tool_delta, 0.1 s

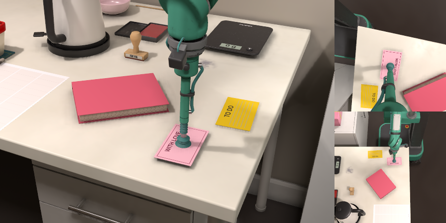R 40 552 761, 0 100 0, -100 0 5, 0. Camera 1300, 1 53 85, 100 -1 0

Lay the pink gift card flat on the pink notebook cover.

R497502475500500500500
